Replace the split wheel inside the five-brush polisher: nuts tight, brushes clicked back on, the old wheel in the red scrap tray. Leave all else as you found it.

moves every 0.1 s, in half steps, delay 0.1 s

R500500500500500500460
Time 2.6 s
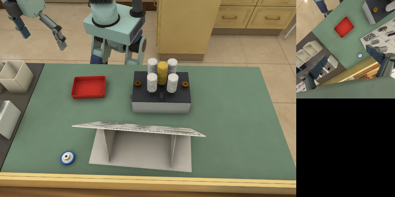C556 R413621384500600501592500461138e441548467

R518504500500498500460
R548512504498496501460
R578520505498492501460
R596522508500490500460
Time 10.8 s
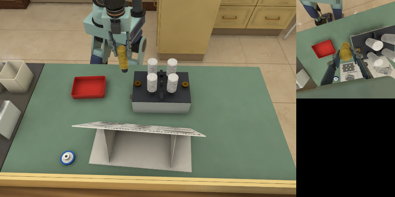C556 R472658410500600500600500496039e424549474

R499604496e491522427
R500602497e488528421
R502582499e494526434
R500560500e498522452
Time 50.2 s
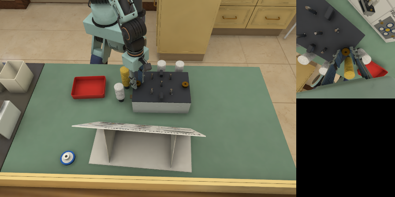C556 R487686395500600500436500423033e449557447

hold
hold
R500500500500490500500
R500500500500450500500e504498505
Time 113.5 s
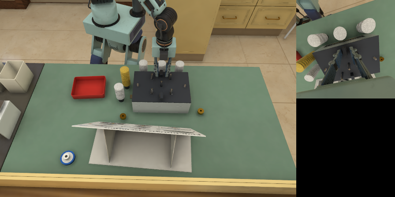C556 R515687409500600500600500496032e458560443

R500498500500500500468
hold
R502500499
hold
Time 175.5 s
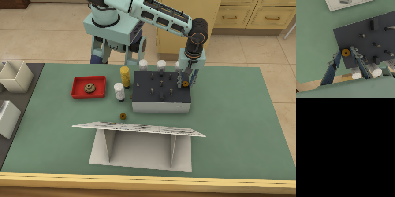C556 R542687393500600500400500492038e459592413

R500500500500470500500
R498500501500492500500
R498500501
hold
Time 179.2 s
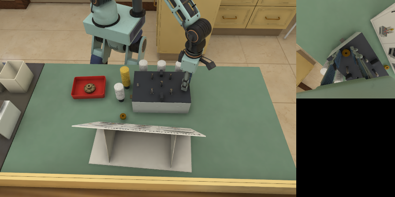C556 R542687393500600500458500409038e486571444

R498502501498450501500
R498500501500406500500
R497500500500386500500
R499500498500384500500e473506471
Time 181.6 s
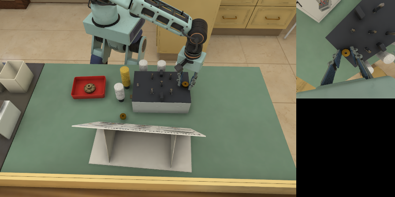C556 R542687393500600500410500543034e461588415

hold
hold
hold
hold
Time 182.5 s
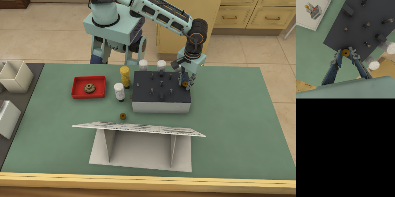C556 R541687393500600500426500567027e462586417

R503500500500596500500
R503500500500598500500
R503498500500596500500
R503498497499596498500
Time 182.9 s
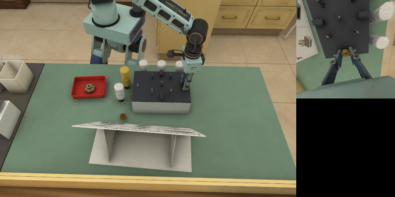C556 R541687393500600500500500600027e466582421

R503498497499596498500e515486518
R503498497499598498500
R503498497499598498500
R503498497499596498500
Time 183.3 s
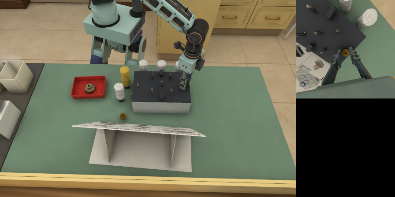C556 R541687393500600501568500574027e469579425

R503498497499596498500
R503498497499596498500
R503498497499596498500
R503498497499594498500
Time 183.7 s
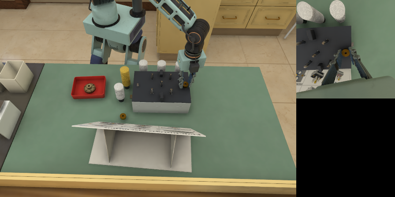C556 R541688393500600501600500509027e474575430

R502498496499570498500e510492512
R502498496499544498500
R502498496497534500500
R502498496497532500500
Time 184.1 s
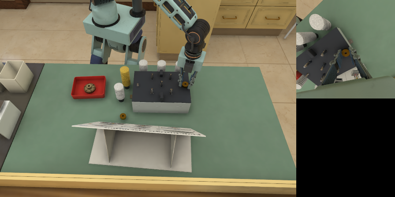C556 R541688393500600501593501462027e477574433

R502498496499532498500
R502498496499532498500
R502498496499530498500
R502498496499532498500
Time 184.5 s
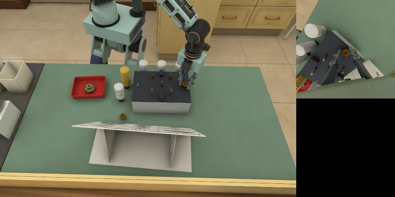C556 R541688393500600501580501441027e478573435

R500498497499532498500
R500498497499532498500
R502496499499532498500
R502496499499534498500
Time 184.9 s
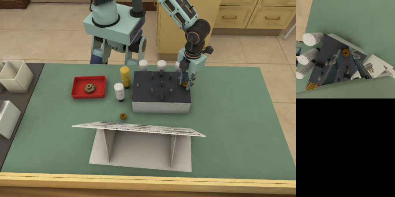C556 R541688393500600501564501423027e480573437

R502496499499534498500
R502498499499532498500
R502496499497526500500
R500500500500498500500
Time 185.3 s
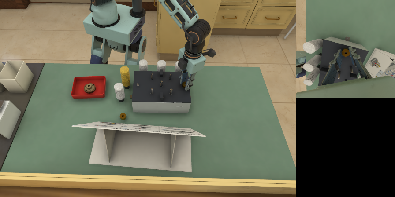C556 R541688393500600501546501411027e481572438

hold
hold
hold
hold
R500500500500496500517
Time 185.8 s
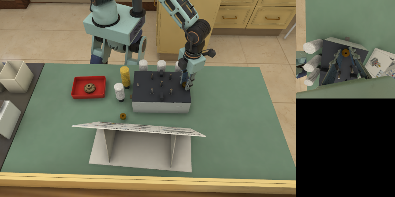C556 R541688393500600501547501412027e481572438

hold
hold
R498500501498498501500
hold
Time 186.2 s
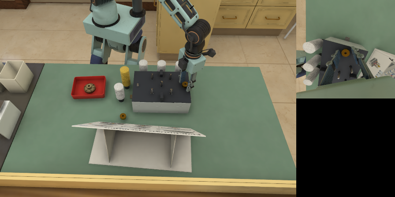C556 R541688393500600500548501412044e481572438

R500500500
hold
hold
hold
R500468500
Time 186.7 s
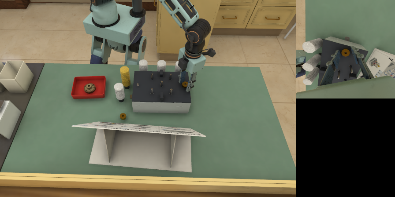C556 R541688393499600500549500413044e481572438

R496436498
R474424491499490498500
R448436481500478500500
R420464471501466502500
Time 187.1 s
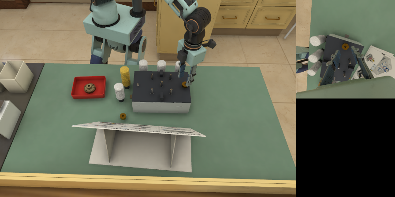C556 R537675391500600499553499415044e477568441

R405498465501460502500
R398516460501458502500
R400516459500458500500
R397516459501458502500
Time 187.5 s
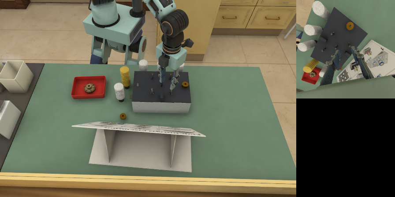C556 R517674383500600500576500435044e465563441

R400514462501458502500
R400516462501456502500
R395516460498456501500
R397516459498456501500
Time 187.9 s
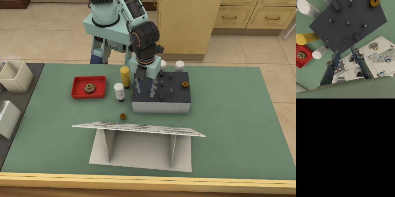C556 R498677376500600500591500460044e454563438

R401520463501458502500e444512480
R411538466501464502500
R426562471500470500500
R460584484498482501500
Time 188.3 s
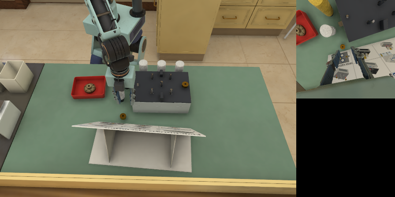C556 R474684366500600500600500492044e442565433

R485596494
R500578500
R500550500
R500522500
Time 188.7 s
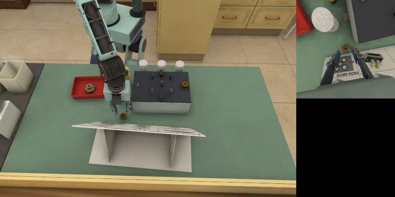C556 R471702365500600500600500498044e441573425

hold
hold
R500500500
R500500500500498500500
hold
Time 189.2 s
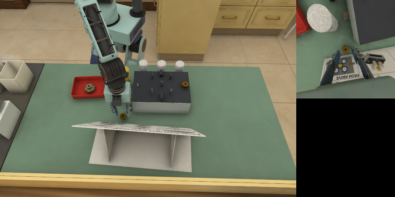C556 R470704365500600500600500497044e441575424

hold
R500514500500502500500
R500526500
R500528500
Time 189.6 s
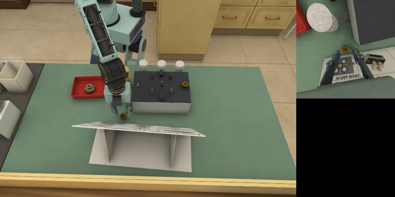C556 R470705365500600500600500498044e441575423

R500520500
R500514503
R500510500
hold
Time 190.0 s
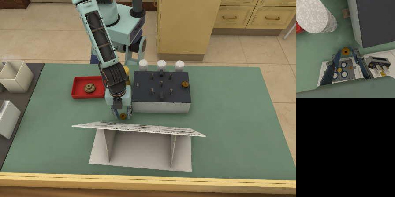C556 R470710365500600500600500498044e442577421

hold
R500500500500500500471
hold
hold
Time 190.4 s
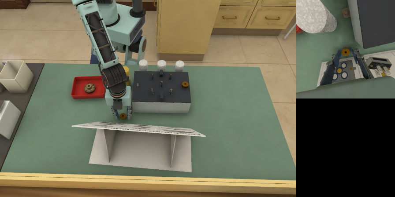C556 R470710365500600500600500498044e442578421

hold
hold
hold
hold
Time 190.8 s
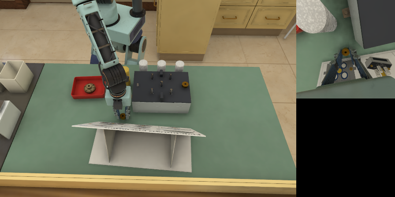C556 R470710365500600500600500498027e442578421

hold
R500480500
R500456500
R501428502
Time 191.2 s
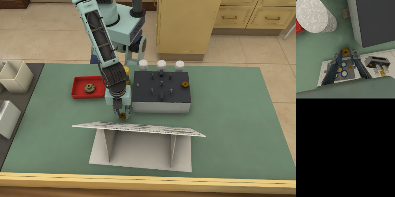C556 R471707365500600500600500498027e442577421

R500410503500498500500
R505404509502476499500
R510416518503450500500
R515446524501426502500
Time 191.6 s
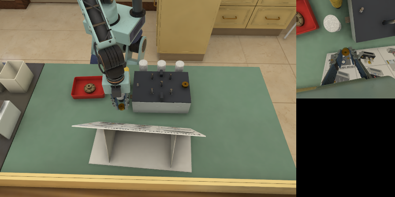C556 R471688366500600499599500510027e440568430

R519476531501406502500e475490516
R520490533501398502500e471496509
R518494534500396500500
R520494533502396499500
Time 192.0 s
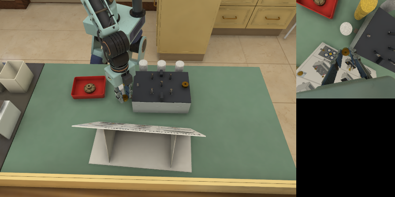C556 R475683373500600500569501573027e435565435

R520494533503396500500
R521494534501398502500
R521494534500396500500
R520494533500398500500
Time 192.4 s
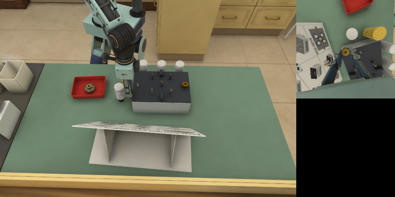C556 R480681381500600500496500600027e430564436

R520494533501398502500e472510495
R520494533501398502500
R520496533503396500500
R520494533503396500500
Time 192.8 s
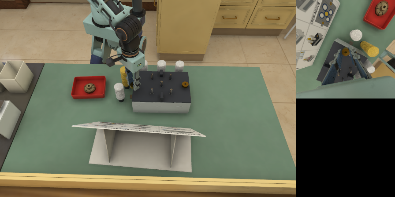C556 R484680387500600500433500575027e425566436

R519496531502404499500
R514502522500430500500
R507510515500460500500
R504510505502484499500
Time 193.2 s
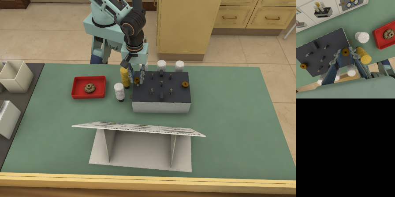C556 R487680394500600500401500512027e421569434

R501506502502496499500
R500504500
hold
R500500500498500501500
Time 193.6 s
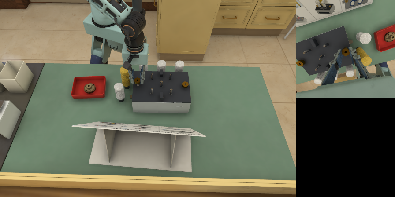C556 R488681394500600501400500508027e420570433

hold
hold
R498506501
R498510501
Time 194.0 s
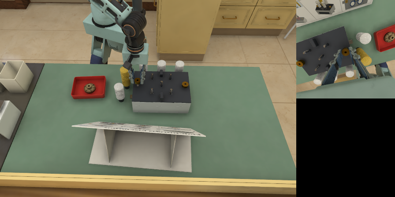C556 R488681394500600500400500508027e420570433

R500512500
R500510500
R500510500
R500512500
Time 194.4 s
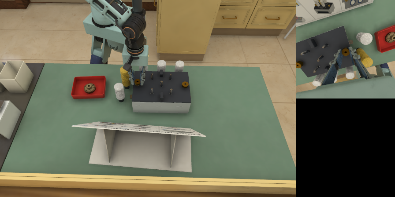C556 R488684394500600500400500508027e421570432

R500510500
R500508500
hold
hold
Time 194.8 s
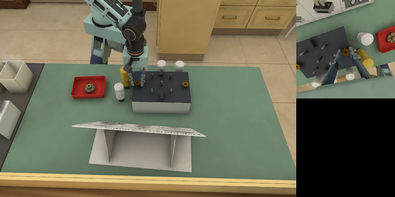C556 R488685394500600500400500508027e421571431

R498508501500548500500
R498506501500598500500
R501506502500614500500
R501506502499616498500e535476520
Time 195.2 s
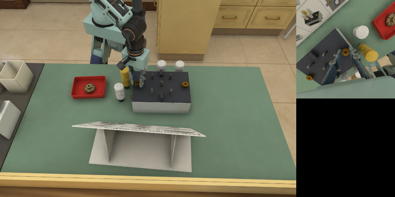C556 R488685394500600500415500552027e424568433

R501506502499614498500
R501506502499614498500
R501506502499616498500
R501506502499616498500
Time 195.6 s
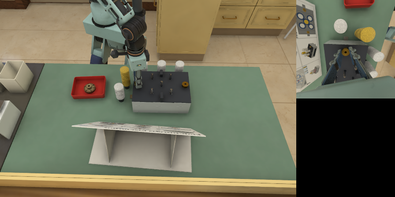C556 R488685394500600500484500599027e432563438

R501506502499616498500
R501506502500614500500
R501506502500614500500
R501506502499618498500
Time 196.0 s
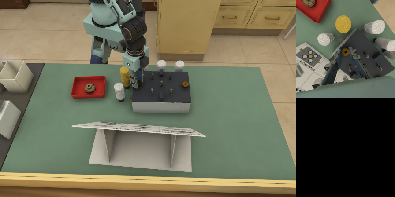C556 R488685394500600500556500583027e440559442

R501506502499616498500
R501504502500616500500
R501504502500616500500
R501504502499614498500
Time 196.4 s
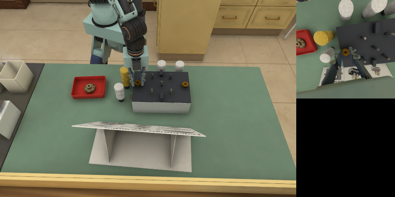C556 R487685394500600500600500509027e447557446

R501504502499616498500
R503504500499616498500
R503504500499616498500
R503504500499616498500
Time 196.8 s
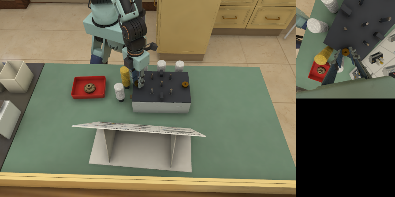C556 R487686394499600500564501423027e453556449

R503504500499616498500
R503504500499616498500e515498508
R504504502499616498500
R504504502499610498500
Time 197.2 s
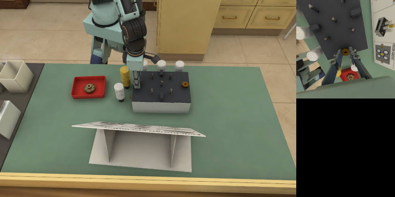C556 R487686394499600501482501402027e457556451

R504504502499588498500
R504504502499560498511
R504504502499532498500
hold
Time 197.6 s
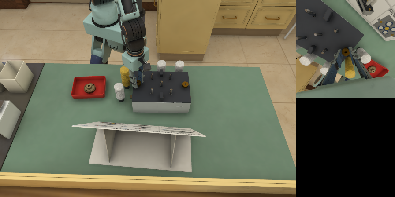C556 R487686394500600501431500428029e461556452

R500502500
R500500500500492500500
R500500500500450500500
R500500500498408501500
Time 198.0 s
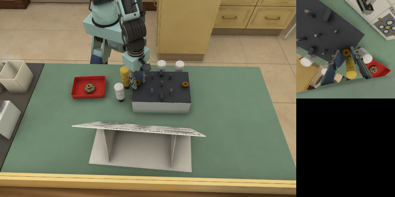C556 R488686395500600501435500424038e461556452

R499500498498390501500
R500500500500384500500
R500500500500384500500
R497500500500384500500
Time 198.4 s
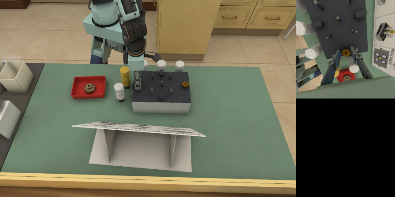C556 R488686394500600500503500400038e457556451

R498500501501386502500
R500502500501386502500
R502500499500384500500e470506483
R499500498500384500500
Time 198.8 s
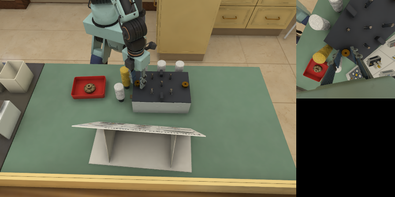C556 R488686395500600500586500448038e452556448

R497500500500386500500
R500502500500386500500
R500500500501386502500
R500500500501384502500
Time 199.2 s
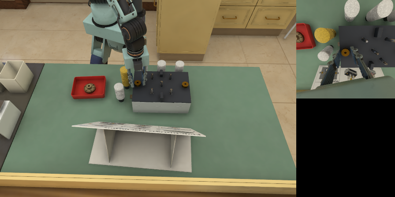C556 R488686394500600500594500533038e446557445

R500500500500384500500
R500502500500384500500e463514481
R500500500500384500500
R499500498500386500500
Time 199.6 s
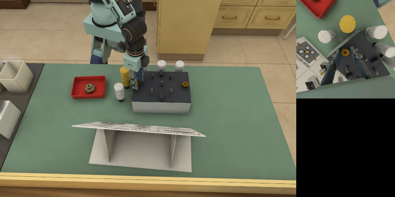C556 R488686395500600500534500594038e439560442

R500502500498384501500
R500502500500384503500
R500500500501386502500e458526472
R498500501501386502500
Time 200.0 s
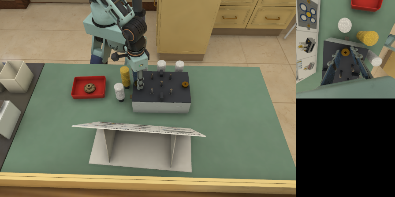C556 R488686394499600500449500586038e432563437

R498502501500384500500
R500502500500388500500
R500500500500414500500
R500500500501442502477
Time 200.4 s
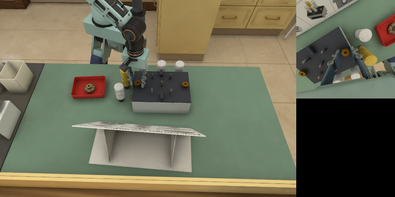C556 R488686394500600500404500527038e423570432

R500502500501470502500
hold
R500500500
hold
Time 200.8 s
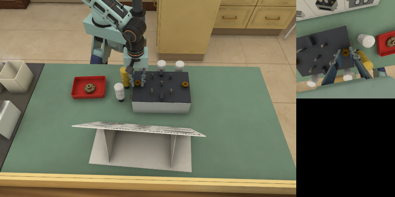C556 R488686394500600500400500499027e420572430

hold
hold
hold
R500498500500550500500
R500498500499598498500
